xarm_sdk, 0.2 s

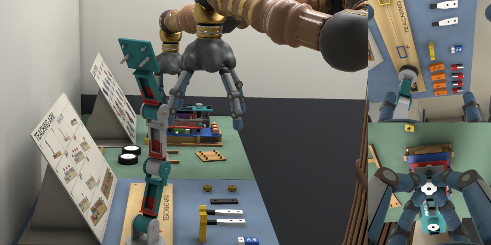R 597 -351 146, 0 0 -100, -74 -68 0, 18, tips 0 -20 178, 18 0 178, 0 18 179, -19 0 179. L 480 333 287, 0 0 -100, -78 -63 0, 195, tips 0 110 179, 110 0 179, 0 -110 179, -110 0 179. Base. Camera 506 1751 652, 2 -96 -27, -100 -2 2
right.set_servo_cartesian([597.1, -350.8, 145.7, 179.8, 0.1, -47.5])
right.set_gripper_position(79)
right.move_thumb(0.0, -19.8, 177.7)
right.move_index(18.2, -0.4, 178.3)
right.move_middle(-0.2, 17.9, 178.5)
right.move_ring(-19.3, -0.4, 178.6)
left.set_servo_cartesian([479.6, 332.7, 286.9, 179.9, -0.2, -51.2])
left.set_gripper_position(850)
left.move_thumb(0.0, 109.8, 178.8)
left.move_index(109.8, 0.0, 178.8)
left.move_middle(0.0, -109.8, 178.8)
left.move_ring(-109.8, 0.0, 178.8)
base.move(0.0, 0.0, 0.0)

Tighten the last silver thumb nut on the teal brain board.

right.set_servo_cartesian([598.1, -350.8, 146.3, 180.1, -0.3, -70.5])
right.set_gripper_position(13)
right.move_thumb(0.0, -9.8, 172.1)
right.move_index(1.5, 2.1, 169.1)
right.move_middle(-2.3, 1.0, 169.2)
right.move_ring(-2.0, -2.5, 169.3)
left.set_servo_cartesian([479.7, 332.7, 286.9, 179.9, -0.2, -51.2])
base.move(0.1, -0.1, 0.0)
